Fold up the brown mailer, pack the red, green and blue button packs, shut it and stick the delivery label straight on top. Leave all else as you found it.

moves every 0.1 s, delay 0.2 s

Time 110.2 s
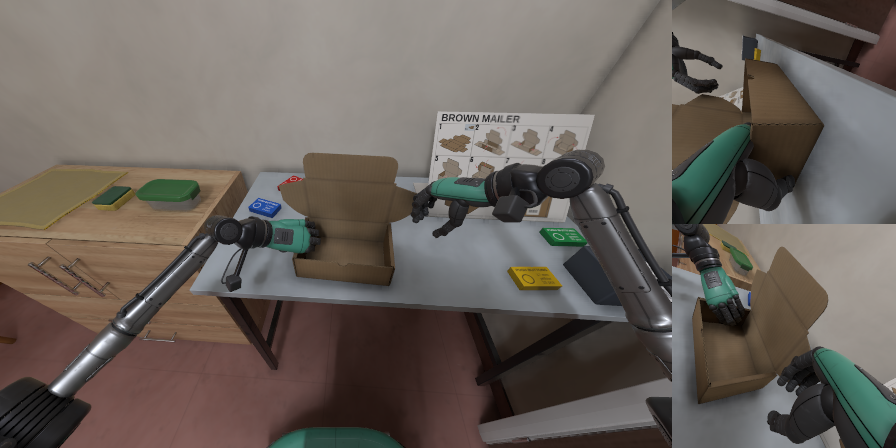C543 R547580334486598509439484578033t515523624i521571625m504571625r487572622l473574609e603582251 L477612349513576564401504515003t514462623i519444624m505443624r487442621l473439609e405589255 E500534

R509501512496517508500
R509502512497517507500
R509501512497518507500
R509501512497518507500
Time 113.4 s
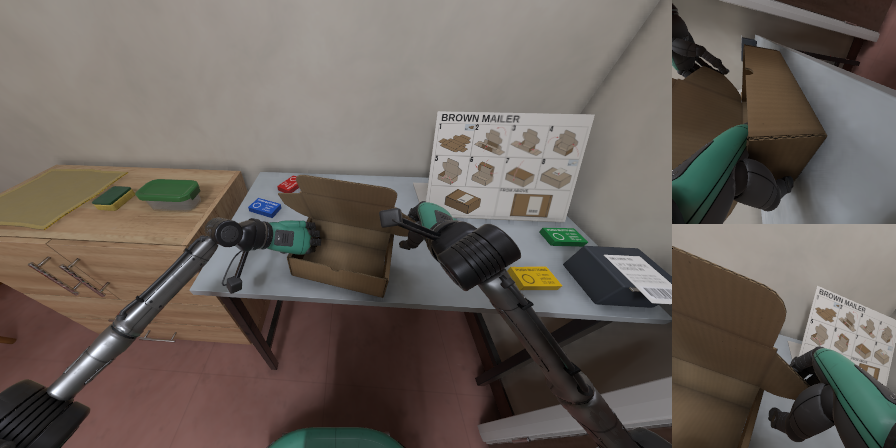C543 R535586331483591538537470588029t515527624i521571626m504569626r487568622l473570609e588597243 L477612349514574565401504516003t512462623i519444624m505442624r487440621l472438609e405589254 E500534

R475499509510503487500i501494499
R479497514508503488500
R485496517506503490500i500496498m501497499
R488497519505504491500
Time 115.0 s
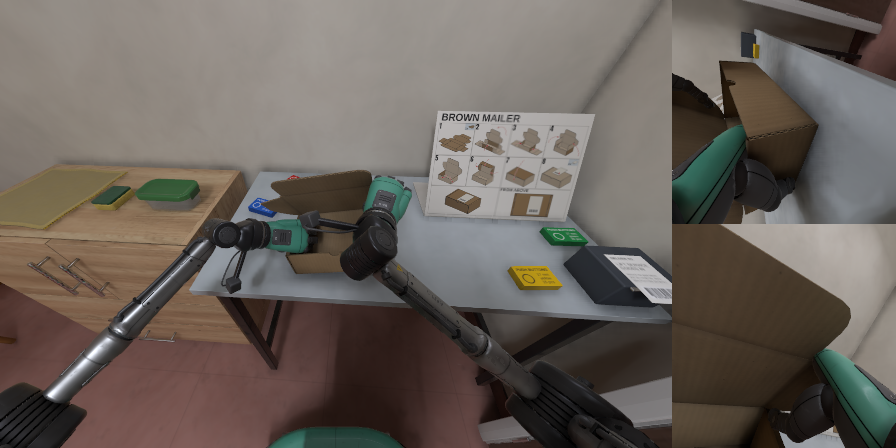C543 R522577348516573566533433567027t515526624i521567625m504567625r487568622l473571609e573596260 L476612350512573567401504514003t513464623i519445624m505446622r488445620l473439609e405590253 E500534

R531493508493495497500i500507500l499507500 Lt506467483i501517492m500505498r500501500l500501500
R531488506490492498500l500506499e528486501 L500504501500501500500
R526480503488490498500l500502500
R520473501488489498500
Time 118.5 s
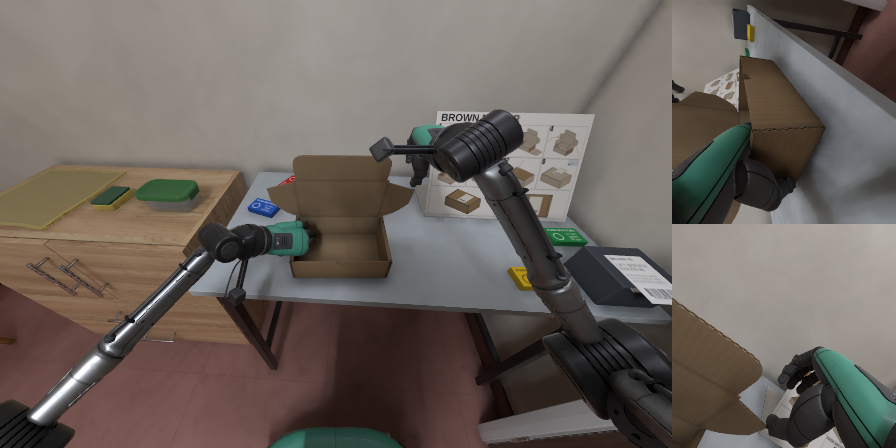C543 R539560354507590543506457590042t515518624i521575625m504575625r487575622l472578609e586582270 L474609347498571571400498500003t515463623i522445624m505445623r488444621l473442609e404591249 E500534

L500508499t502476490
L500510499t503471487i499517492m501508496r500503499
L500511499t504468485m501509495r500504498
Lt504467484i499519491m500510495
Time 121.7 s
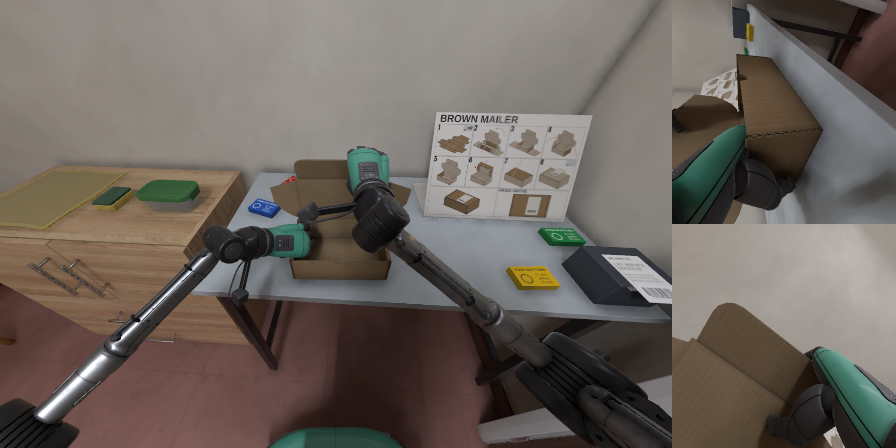C543 R509567358499566575499425566037t515519624i521571625m504570625r487571622l473576608e577589268 L474612348498572569400498499003t514463624i521445624m504445623r488444621l473442609e404591250 E500534

R500511503511500501500i500501500
R500514504512501501500t500494501i500505500m500505500r500506500l500505500
R500518504513501501500t500493501
R499520504512500501500i500506500m500506500r500506500l500504501
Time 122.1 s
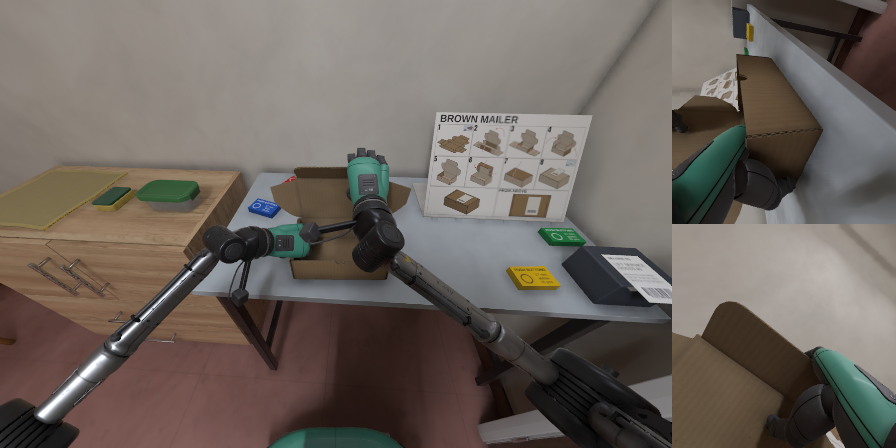C543 R509567358499554584498416554042t515518624i521575625m504575625r487575622l473581608e579592263 L474612348498572569400498499003t514463624i521445624m504445623r488444621l473442609e404591250 E500534

R499521504508499501500t500494500i500507500m500507500r500507500l501506500
R499521505504499501500t500497499i500504500m500504500r500504500l501504500e502502496
R500521506501500501500t500492499i500508500m500508500r500508500l501506498e501501498
R500510505t500496500i500503500m500504500r500503500l500503499
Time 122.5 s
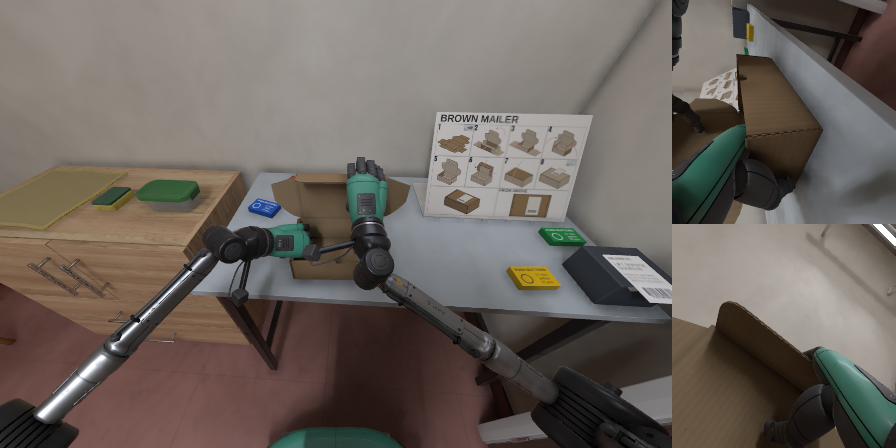C543 R509573358499540592499408540056t515511625i521582625m504582625r487582622l472588609e580595258 L474612347498572569400498499003t514463624i521445624m504445623r488444621l473442609e404591250 E500534

R500494502t500496500i500501500m500504500r500503500
R500479495i500497501l500497501
R500471487
R500472480l500497501
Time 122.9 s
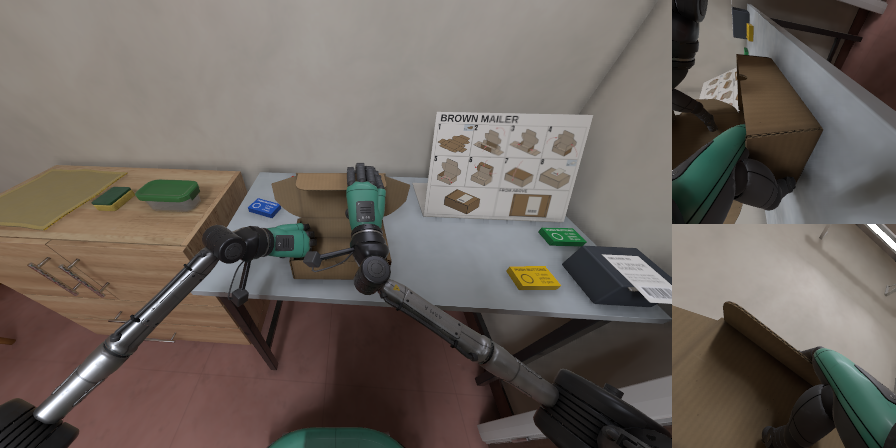C543 R509575358498539592499408539069t514505624i521590625m504588625r487589622l473594607e580595258 L474612347498572569400498499003t514463624i521445624m504445623r488444621l473442609e404591250 E500534

R500474475l500498501e506498498
R502479470l500498501
R504487465l500499501
R505498464l500501500
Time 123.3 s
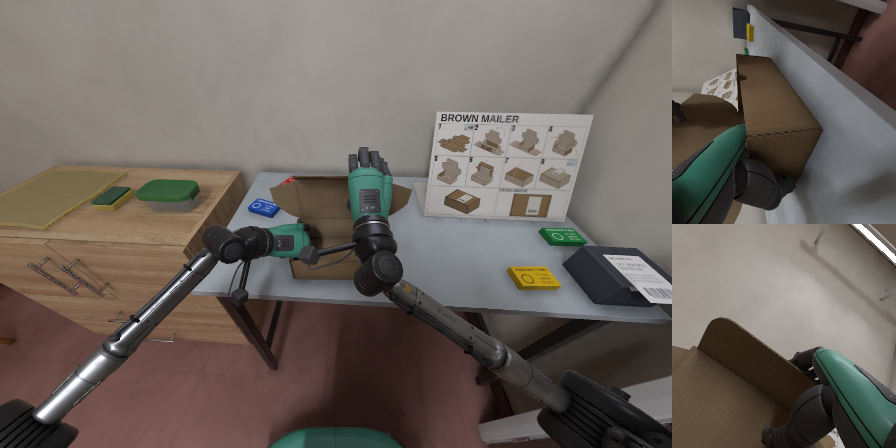C543 R509563349498539592499408539069t515505624i521589626m504589625r487589622l473591608e582594257 L474612347498572569400498499003t514463624i521445624m504445623r488444621l473442609e404591250 E500534

R505508468
R504511479e511501485
R502507491
hold
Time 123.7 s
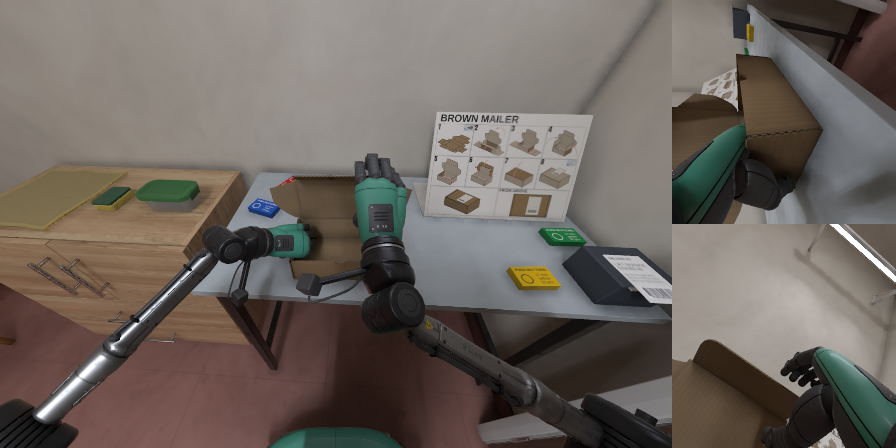C543 R511561334498539592500408539069t514505624i521589626m504589625r487589622l473590609e586595250 L474612347498572569400498499003t514463624i521445624m504445623r488444621l473442609e404591250 E500534

hold
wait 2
R499501503
R499501504
hold
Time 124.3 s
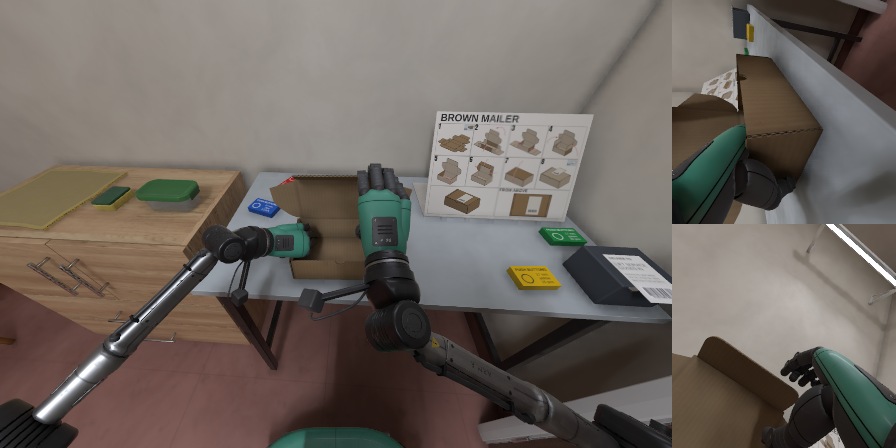C543 R512562331498539592500408539069t514505624i521589626m504589625r487589622l473591609e588595248 L474612347498572569400498499003t514463624i521445624m504445623r488444621l473442609e404591250 E500534

hold
hold
R499507502492500500500t501507500i500496499m500494500r500495500l500495501
R498513502485501500500t501513500i500491499m500489500r500489500l500489501
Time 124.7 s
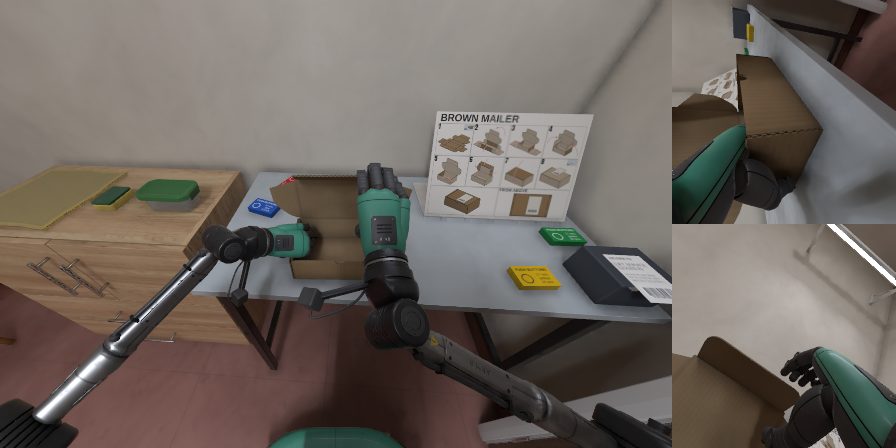C543 R511562332498539592500408539069t514505624i521589626m504589625r487589622l473591609e588595248 L474612347498572569400498499003t514463624i521445624m504445623r488444621l473442609e404591250 E500534

R498515502482501500500t500513501i500489500m500488501r500488500l500489500
R498515502481500500500t500504500i500498500m500499500r500495500l500496499
R498515502481500500500t501515498i499492500m500497500r500496500l500497499
R498515502482500500500t500501500i500496500m500497500e488501509
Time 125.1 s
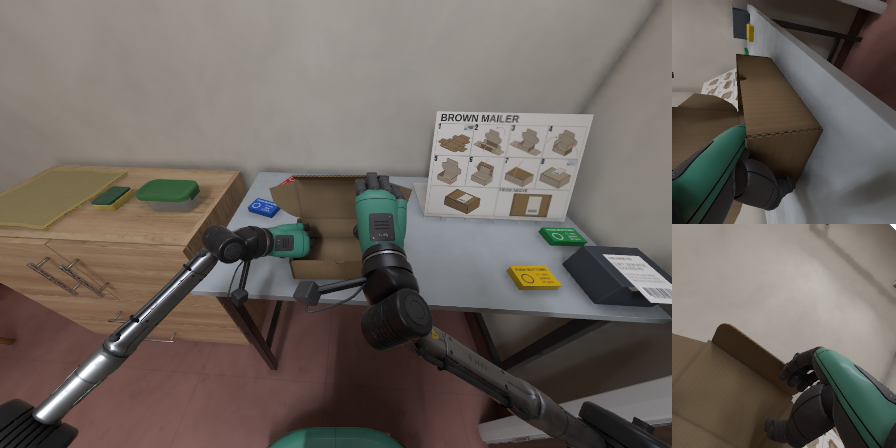C543 R511567331499557582500418557048t515516624i521579625m504578625r487578622l473579609e585597249 L474612347498572569400498499003t514463624i521445624m504445623r488444621l473442609e404591250 E500534

R498516502482500499500t500508499i500494500m500495500e488500510
R498516502481500499500t501519495i500487498m500491498e486501510
R497516502481501500500t500497500i500501500m500499500
R498516503482501500500i500503500
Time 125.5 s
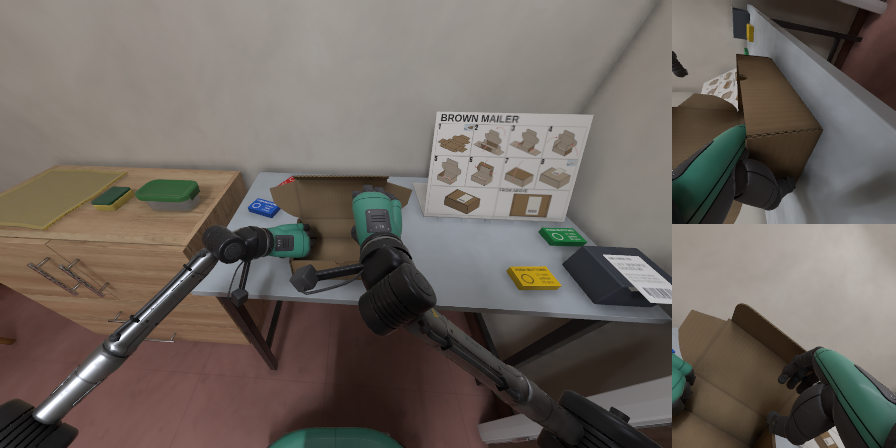C543 R510575331499576565499435576037t515523624i521574625m504575625r487576622l473578609e580598252 L474612347498572569400498499003t514463624i521445624m504445623r488444621l473442609e404591250 E500534

R498516503482500500500i500507501
R498516503482500500500
R498516503481501500500
R498517503481501500500
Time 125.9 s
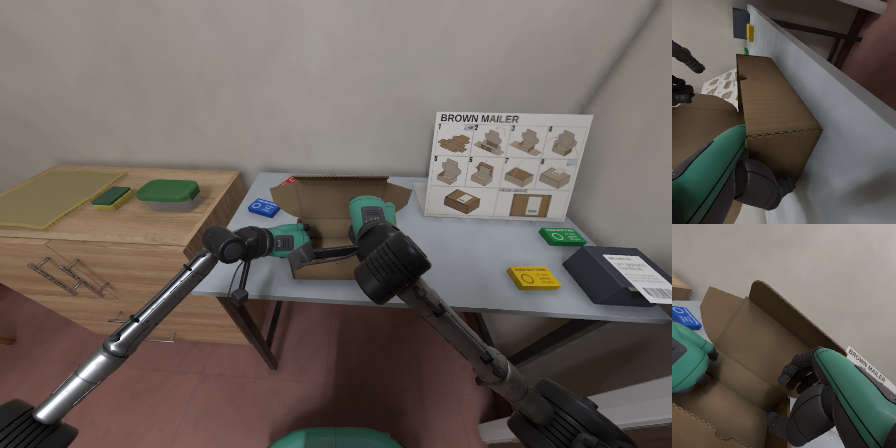C543 R509582330499591542499458591040t515520624i521575625m504575625r487576622l473578609e573598256 L474612347498572569400498499003t514463624i521445624m504445623r488444621l473442609e404591250 E500534

R498517503482500500500e486497512
R498518505483500500500e494493514
R498524514486500500500e502491514
R500530523490500500500e502494509
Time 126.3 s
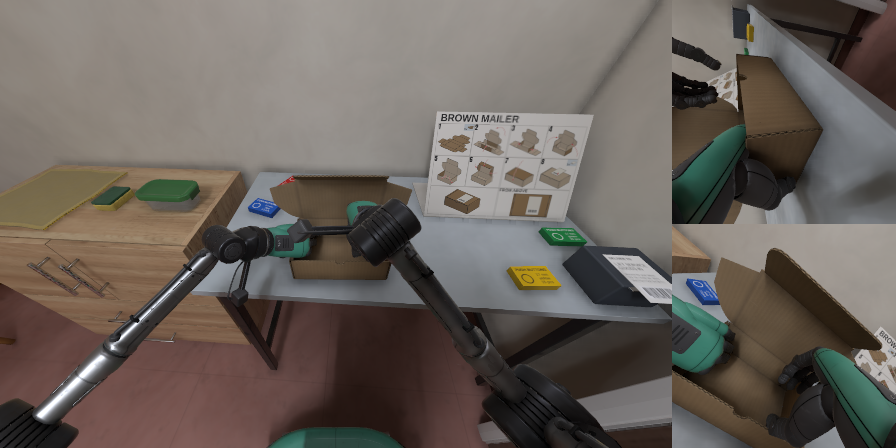C543 R508589329500599517500483599041t515519624i521575625m504575625r487576622l473578609e566598260 L474612347498572569400498499003t514463624i521445624m504445623r488444621l473442609e404591250 E500534

R501534523490500500500e498498504
R500534518489500501500e495499503
R499529515486500500500e496493511
R500522513484500500500e498487519
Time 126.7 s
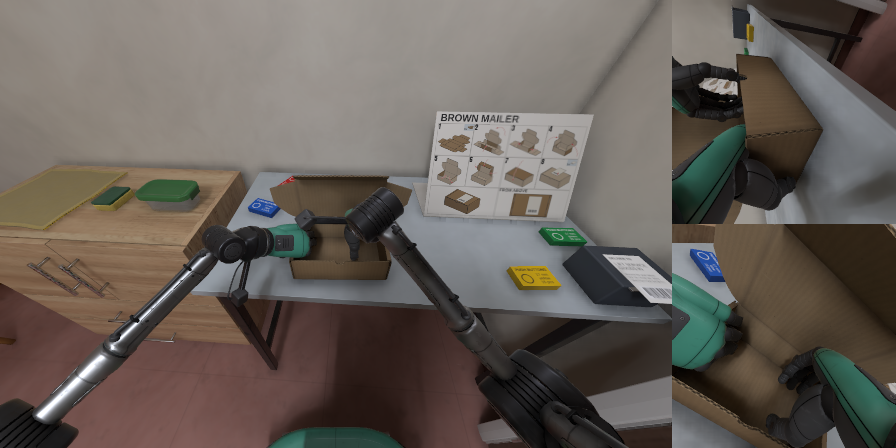C543 R508601336500600500500500600041t515519624i521575625m504575625r487576622l473578609e565595264 L474612347498572569400498499003t514463624i521445624m504445623r488444621l473442609e404591250 E500534

R500513511485500500500e500485521
R500507507487500501500e502485518
R500504506489500500500e503485517
R500503506491501500500e502485515
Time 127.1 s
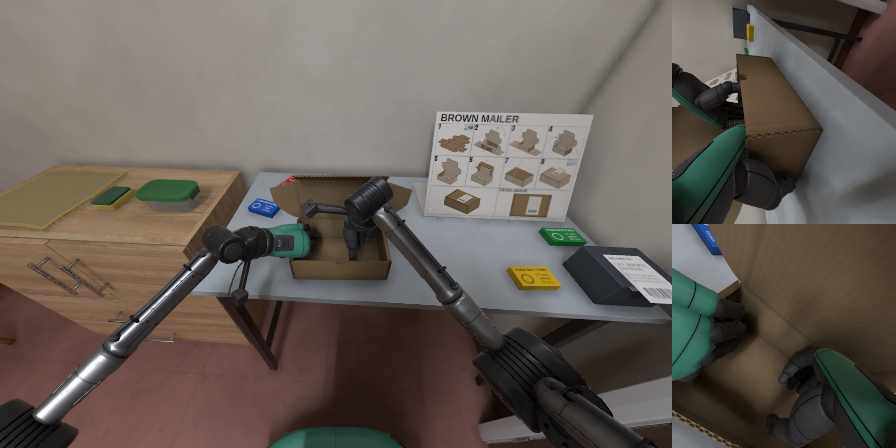C543 R508609339500598478499522598041t515519624i521575625m504575625r487576622l473578609e564591270 L474612347498572569400498499003t514463624i521445624m504445623r488444621l473442609e404591249 E500534

R500503504494501500500e501491509
hold
hold
hold
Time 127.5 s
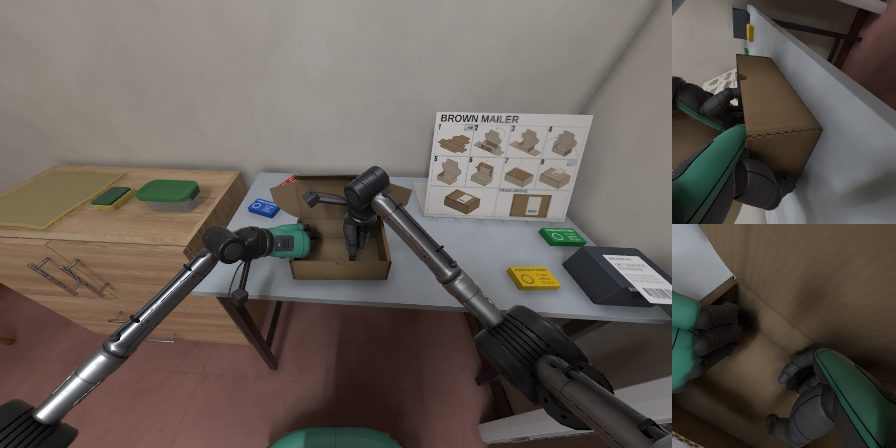C543 R508610340500594467500533594041t515519624i521575625m504575625r487576622l473578609e565585276 L474612347498572569400498499003t514463624i521445624m504445623r488444621l473442609e404591249 E500534

R500502502
R500505502
R500507502
R499508502
R499510501
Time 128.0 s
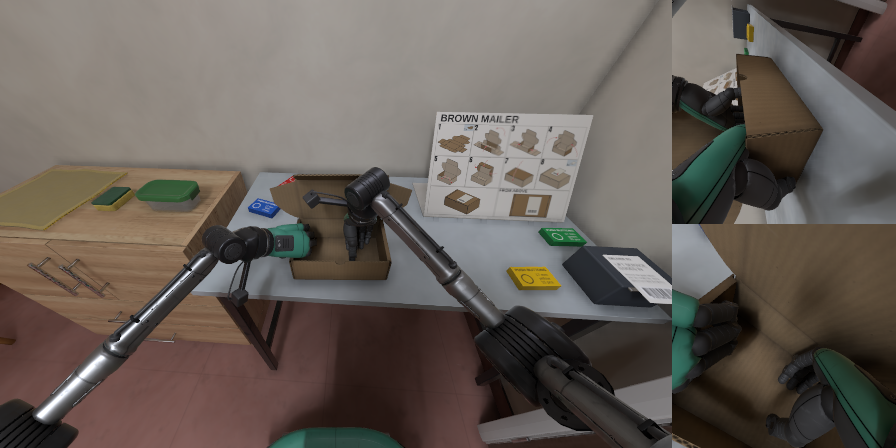C543 R508611341500595468500532595041t515519624i521575625m504575625r487576622l473578609e565586276 L474612347498572569400498499003t514463624i521445624m504445623r488444621l473442609e404591250 E500534

R500511500m500501500
R500512499i501504501
R500512499m500503501
R500513499i501506501
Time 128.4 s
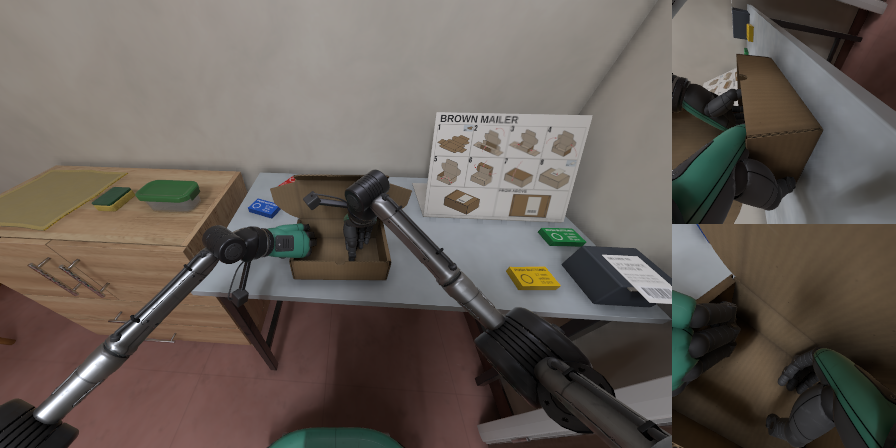C543 R508611342499595469500531595038t515519624i521572624m504573625r487576622l473578609e565586276 L474612348498572569400498499003t514463624i521445624m504445624r488444621l473442609e404591250 E500534

Ri501507502m500504501
Ri501508502m500505501
Ri501510503m500506502
Rm500507502
R499513498i501512502 L499501502500504499500t503481493i499509497m500503499r500502499
R499514498m500507502 L497499501499510497500t501500500i500501500m500501500r500501500
R500515498496499499500i501514502 L497498501501511496500t500501500i500499500m500499500r500499500l500499500
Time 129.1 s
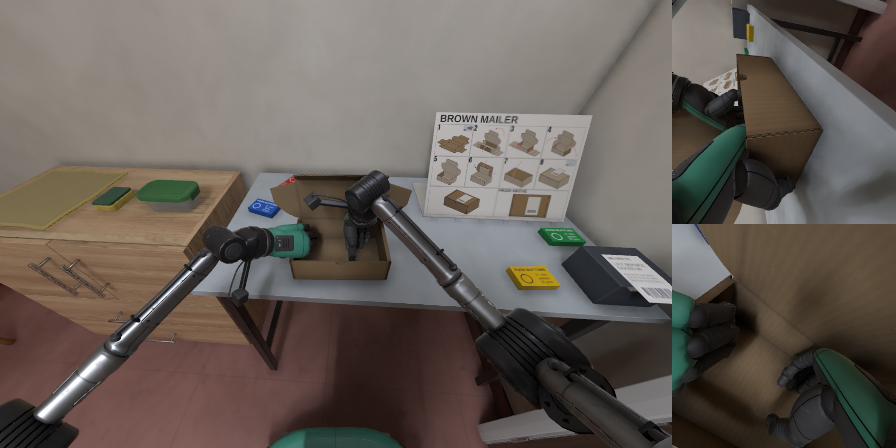C543 R508611342499595470500530595038t515519624i521570625m504573625r487576622l473578609e565586276 L474612348498572569400498499003t514463624i521445624m504445624r488444621l473442609e404591250 E500534

R500514497i501515502m500508502 L499495501t499501500i500499500m500498500r500498500l500498500
R500513497i501516502 L499488498501502495500t499500499i500498499m500497499r500496500l500497500
Ri501517501m500509502 L498477493501501488500t499502500i500498500m500497500r500496500l500496500
Ri501518501 L496468492500500482500t500508500i500490500m500491501r500490500l500491500
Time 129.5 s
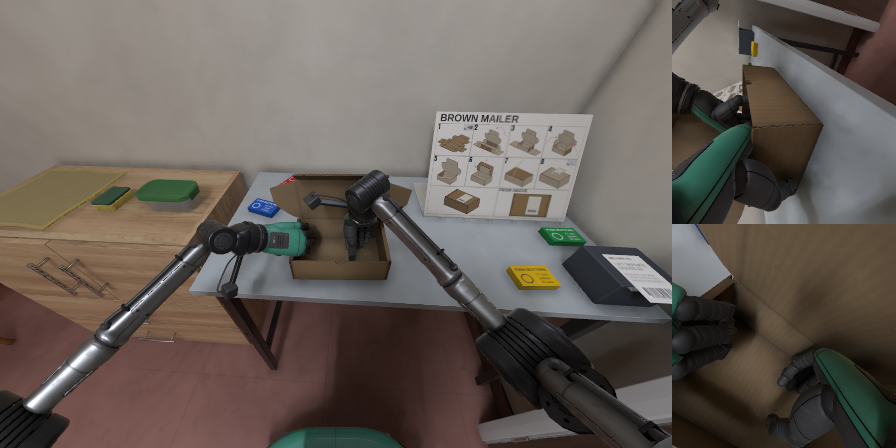C543 R508611342499595470500530595038t515519624i521570625m504573625r487576622l473578609e565586276 L474610347508573568400501510008t515466624i521443625m504443624r487444621l473442609e402588251 E500534

Ri501519501 L493463498500500480500t501511500i500488501m500489502r500490500l500490501
Rm500509503 L490470503500500485500t501505500i500494500m500494501r500494501l500494500
Ri501519502 L487485504500500493500t501506500i500493500m500493500r500493501l500492500
L486496502t500509500i500490500m500490500r500489500l500489500
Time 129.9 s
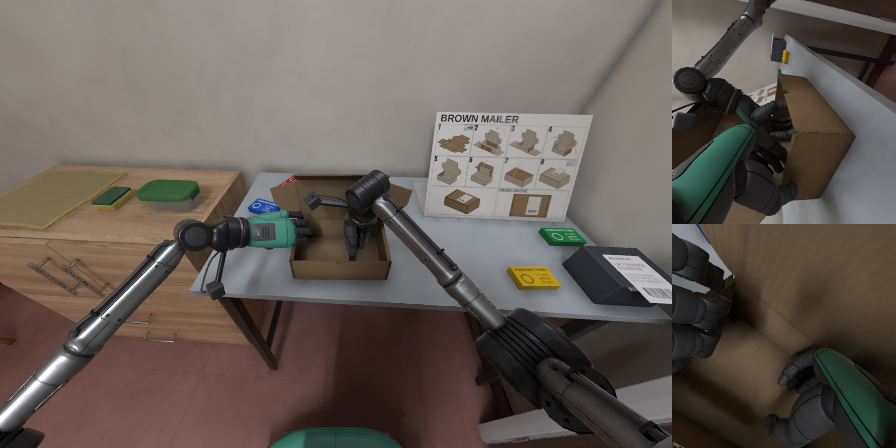C543 R508611341499595470500530595039t515519624i521572625m504575625r487576622l473578609e566586276 L473597344524569568403523510022t514473624i521435625m504435625r487434621l473433609e398588247 E500534

Ri501520501m500509503 L485499502r500490500
Ri502521500 L485499502497499498500
Ri502522500 L485499503491497494500
L485499503487495491500
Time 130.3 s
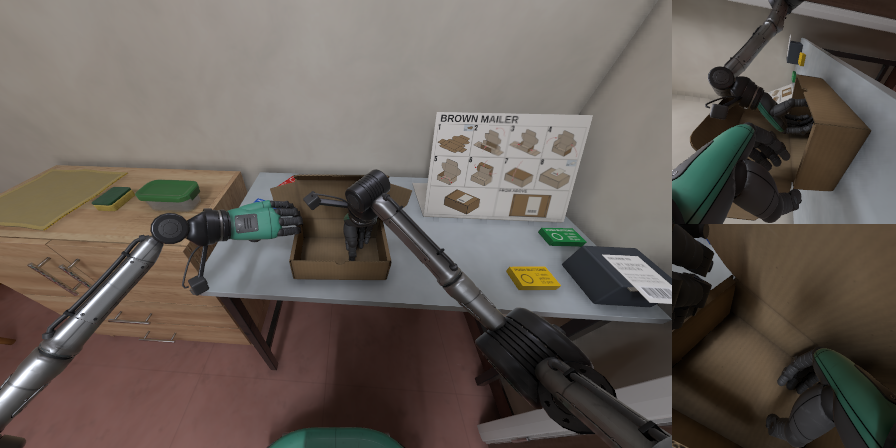C543 R508611341499595470500530595040t515519624i521572625m504575625r487576622l473578609e565586276 L468592344528567568405529511042t515482624i521424625m504424625r487423621l472421609e396586245 E500534

Ri502522500 L484498503486493490500
Ri502523500 L484498503485493490500
L485499504485493490500
R500514499i501523500 L485498505485493490500
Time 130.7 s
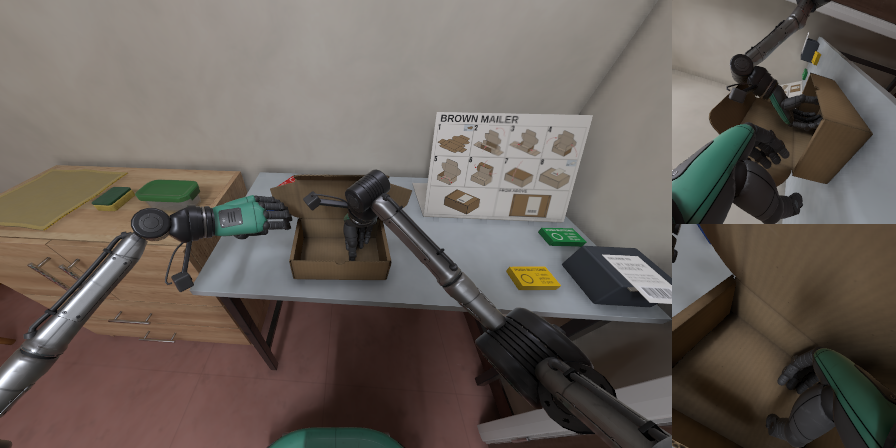C543 R508611341499595470500530595040t515519624i521572625m504575625r487576622l473578609e565586276 L461591344532574560409540499046t515484624i521423625m504423625r487422622l473420609e394585243 E500534

R500514499m499509502 L484498505485493490500
L484497505486493490500
Ri501517500m500507501 L485497505486493489500
Ri501515500m500506501 L485497505485493489500
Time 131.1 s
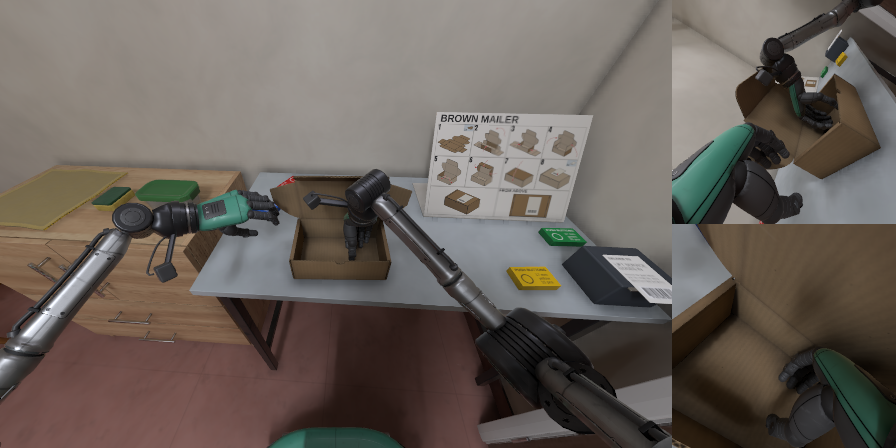C543 R508611342499596470500530596044t515519624i521579625m504577626r487576622l473578609e566586276 L455590344538580547417551480046t515484624i521423625m504423625r487422622l473420609e393584243 E500534

R501515498i501513501m500505501 L485498505485494490500
R501514498i501512501 L486498506486494490500
Ri501511501m500504500 L487498507486493490500
Ri501510500m500503500 L491497508485493490500
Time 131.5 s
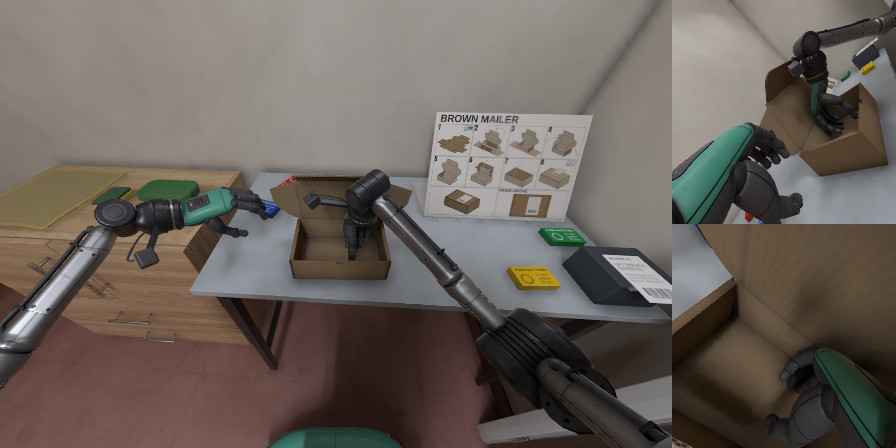C543 R508611342499596471500529596046t515519624i521580625m504578626r487576622l473578609e566586276 L449588345547582534428558461046t515484624i521423625m504423625r487422622l473420609e392583243 E500534

Ri501509501m500502500 L496496511485493490500
Ri501508501 L501497514485493490500
Ri500507501m500501500 L505496515486493490500
Ri500507501m500501500 L506496515486493490500
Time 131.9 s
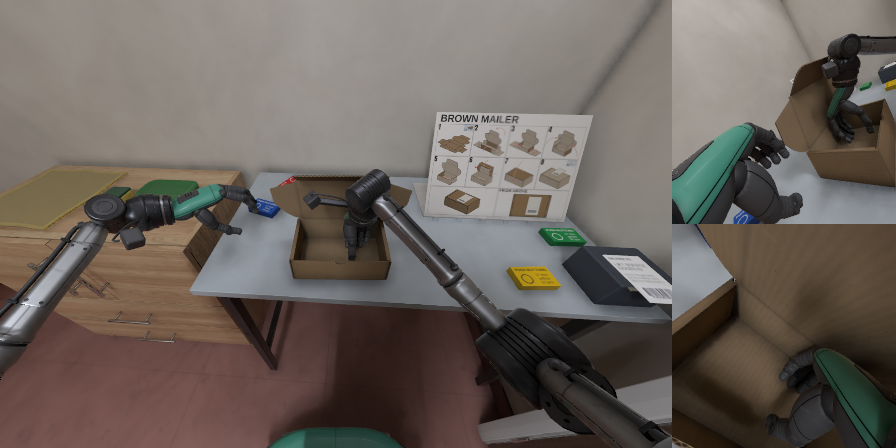C543 R508610342499596471500529596046t515519624i521580626m504578626r487576622l473578609e566586276 L446586347556580522442557442046t515484624i521423625m504423625r487422622l473420609e391582245 E500534

R501515498i500506500m500500499 L506497515486494489500
Ri500505500 L505497515486494489500
Ri500505500 L506497515485493490500
Ri500504501m501501500 L506497515485493490500
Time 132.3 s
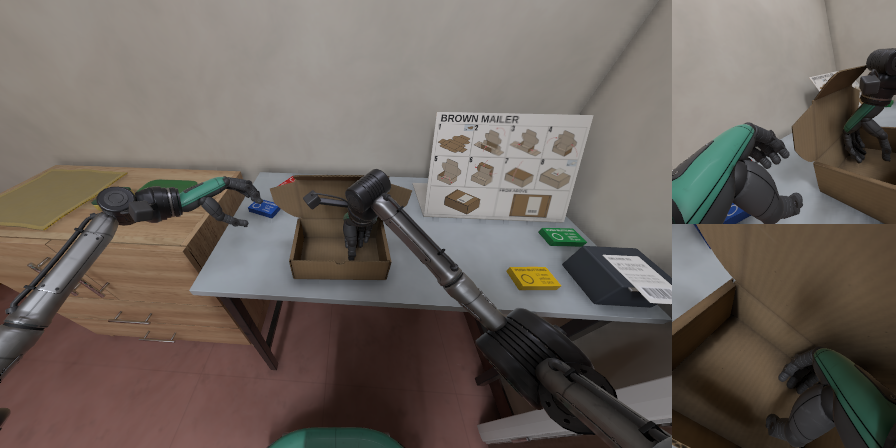C543 R508610342498596471500529596044t515519624i521579626m504577626r487576622l473578609e566586276 L448584352567574512457551426046t515484624i521423625m504423625r487422622l473420609e393581250 E500534

Ri501503501 L505497515486493490500
L505498516486493490500
Ri500502501m500502500 L504499516486493490500
L503501516486493490500
